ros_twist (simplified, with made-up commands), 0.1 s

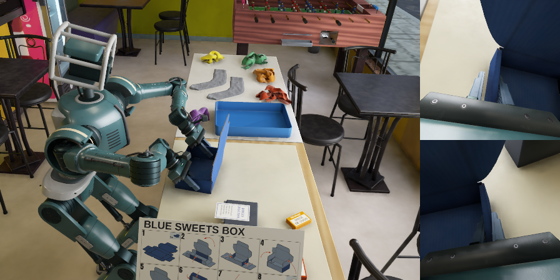R 443 -67 40, 69 -5 -72, -9 -100 -2, 9. L 466 145 56, 70 -9 -71, -11 -99 2, 24. Base. Camera 626 -1171 964, -10 84 -54, 99 14 3

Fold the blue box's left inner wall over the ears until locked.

right_twist: {linear: {x: 0.000, y: 0.000, z: 0.000}, angular: {x: 0.00, y: 0.00, z: 0.00}}
right_gripper: {position: 0.000}
left_twist: {linear: {x: -0.003, y: -0.030, z: -0.019}, angular: {x: -0.01, y: 0.03, z: -0.01}}
left_gripper: {position: 0.022}
cmd_vel: {linear: {x: 0.000, y: 0.000}, angular: {z: 0.00}}
